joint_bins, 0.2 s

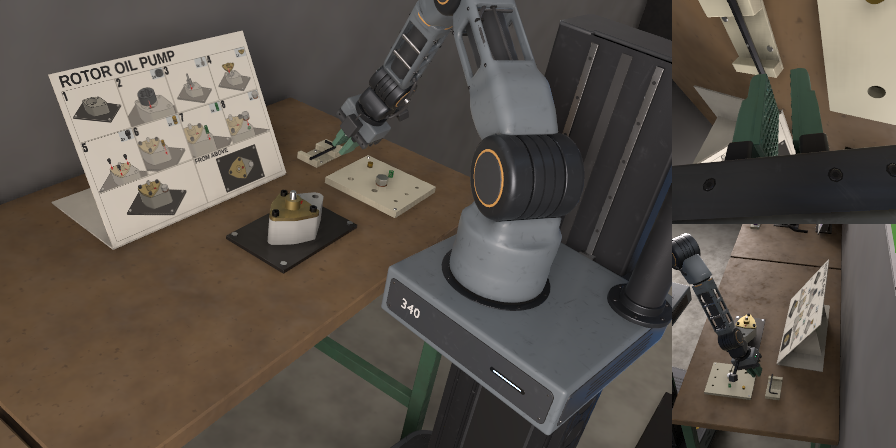R joints 116 48 97 59 20 5, -132 -522 68, 9 -48 -87, -8 87 -49, 13. Torso joints 591. Base. Camera 832 405 737, -61 -58 -55, -74 66 11

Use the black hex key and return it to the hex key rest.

129 132 125 140 127 106 36 128 128 128 128
